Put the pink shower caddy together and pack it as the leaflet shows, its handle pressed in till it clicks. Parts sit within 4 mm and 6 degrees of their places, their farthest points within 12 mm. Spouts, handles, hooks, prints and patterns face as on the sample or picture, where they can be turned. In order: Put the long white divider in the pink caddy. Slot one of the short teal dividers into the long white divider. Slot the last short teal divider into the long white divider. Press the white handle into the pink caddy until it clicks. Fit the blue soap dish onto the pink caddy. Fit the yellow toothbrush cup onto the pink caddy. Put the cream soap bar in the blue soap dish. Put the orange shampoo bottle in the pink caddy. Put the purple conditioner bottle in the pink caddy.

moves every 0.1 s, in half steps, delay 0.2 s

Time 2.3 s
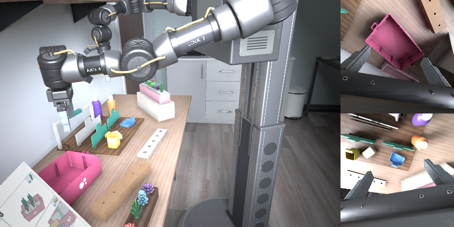C523 R416580558500600500474500597110e453491601 L412585436500600500526500403110e477531423

hold
E492498
E471492
E439484
E406474
E376466
E355460
E344458
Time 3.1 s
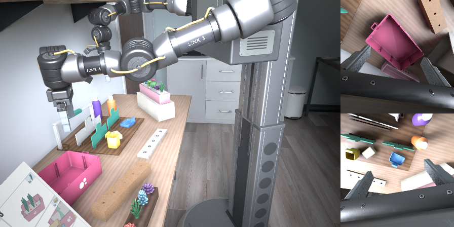C523 R416580558500600500474500597110e453491601 L412585436500600500526500403110e477531423

E346458
E360462
E384469
E416477
hold
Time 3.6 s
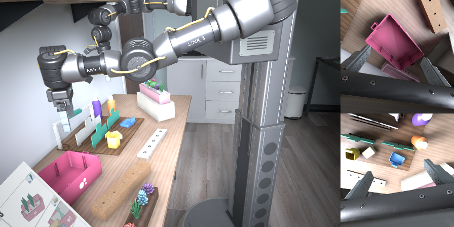C523 R416580558500600500474500597110e453491601 L412585436500600500526500403110e477531423

hold
hold
hold
hold
hold
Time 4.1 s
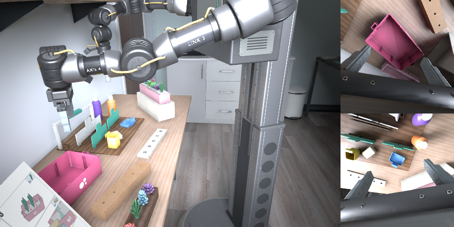C523 R416580558500600500474500597110e453491601 L412585436500600500526500403110e477531423

hold
L497502501503498503460
L493506502507496509460
L485514501515492518460
L479520499521490524460
L475524498524488529460e537574490
L474522495525486532464e544580490
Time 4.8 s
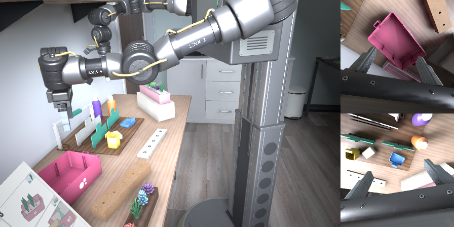C523 R416580558500600500474500597110e453491601 L410586436492600506529508405073e480537421

L477522494524484534500
L480518491524482534500
L484518486524480534500
L487516483524478534500e566574468
L494514475524474534500
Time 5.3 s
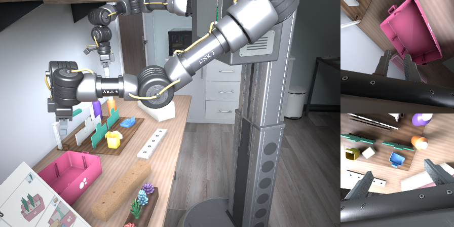C523 R416580558500600500474500597110e453491601 L404591435465591522535535413030e491555418

L502510469522472533500
L517504457522466533500
L529498447520462533500
L550492429519454530500
L566484415519448526500
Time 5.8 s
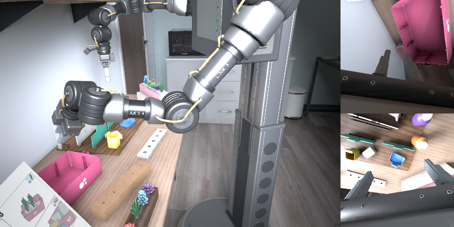C523 R416580558500600500474500597110e453491601 L406594426434571525541562433030e512573413

L582480406518446521500
L586476405517448519500
L589476404514448515500
L588476406512450513500
L591476404512450508500e590522510
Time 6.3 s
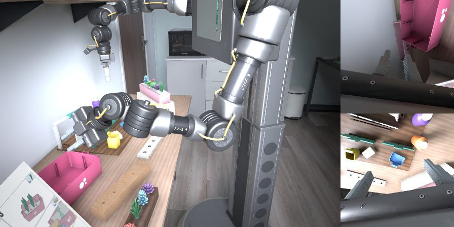C523 R416580558500600500474500597110e453491601 L422589407418556505550577460030e539586415

L592476405512452508500
L594476408513452507500
L594478406512452508500
L594478408511454506500
L596478406511454506500
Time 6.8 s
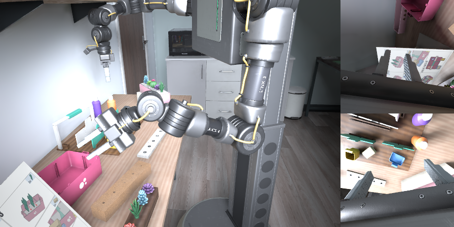C523 R416580558500600500474500597110e453491601 L443583385417550478554584489030e557590418

L596478406511454506500
L597480405510452508500
L598482403510452508500
L598484403513452507500
L597486403513452506500e434490545
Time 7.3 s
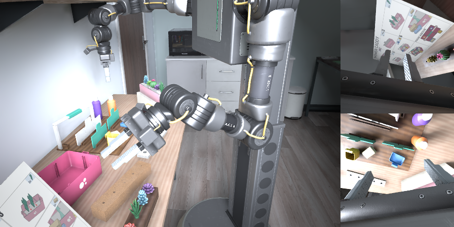C523 R416580558500600500474500597110e453491601 L466577364426548453547587515030e561590428

L598488403513450507500e421488525
L596492402511450506500e410486503
L596496402511448506500e393480480
L594502399513446507500e373472468
L591506403514444507500e364460459
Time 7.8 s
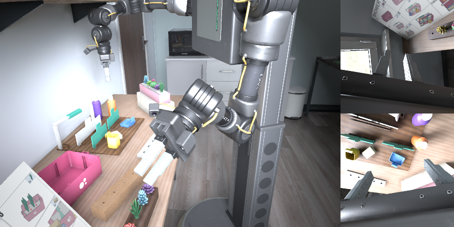C523 R416580558500600500474500597110e453491601 L489573341446549432531587538030e545588430

L589510404517442506500e353442455
L585516407521440507500e353428447
L575522418525438507500e350414444
L564530431527436507500e357398442
L546534454532438507500e368388448
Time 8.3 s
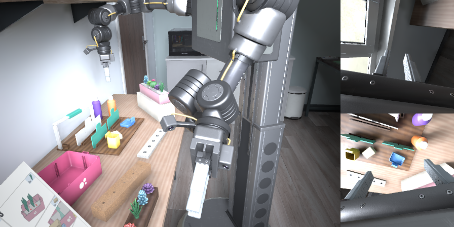C523 R416580558500600500474500597110e453491601 L511574318478555420503583556030e515576418

L529536478533444507500e385384453
L511532506535450508500e400382465
R502500501 L496532528537454511500e411382475
L482528551538458511500e421380485
L473528567538460513500e432384493
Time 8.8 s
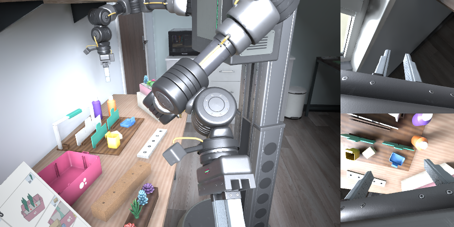C523 R416580558500600500474500597110e453491601 L521581312509574433468566569030e489550408

L464526579538464513500e441384500
L461524588537466515500e450384504
L458522596536468517500e459384503
L456520601536470519500e466378501
L451520604536472519500e475384498
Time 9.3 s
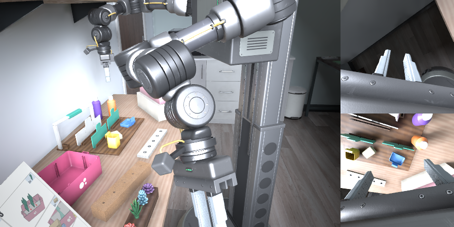C523 R416580558500600500474500597110e453491601 L513588331516593466438536570030e476523408

L448518607535472521500e482392496
L452516600531474519500e491416495
L458514589528478518500e496438492
L469508565521484514500e499454491
L481506542514490509500e500470489
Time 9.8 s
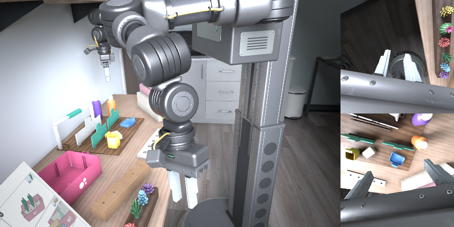C523 R416580558500600500474500597110e453490601 L503592353506599492421510561030e472500408

L491502520
hold
hold
hold
hold
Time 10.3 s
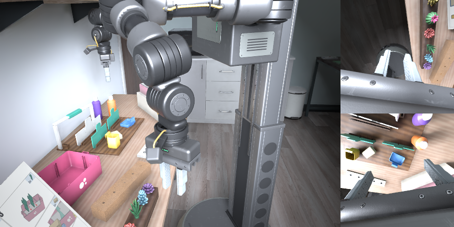C523 R416580558500600500474500597110e453491601 L499593361501600500418501557030e472497408

hold
hold
L501500498499500502500
hold
L502500501
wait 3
